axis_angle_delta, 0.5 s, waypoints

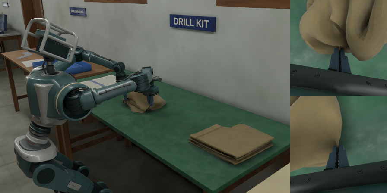R 563 -118 852, 12 3 -99, 25 -97 0, 4. L 508 76 847, 11 -7 -99, -49 -87 0, 3. Base. Camera -439 -1436 1519, 55 76 -35, 80 -60 -4

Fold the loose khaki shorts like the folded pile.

right position: -0.6 -1.0 6.1; rotation: 0.12 -0.94 -0.33 4.7; gripper: 0.2
left position: 0.1 2.1 5.9; rotation: -0.35 -0.75 0.56 5.3; gripper: 0.0
base: 0.0 0.0 0.0
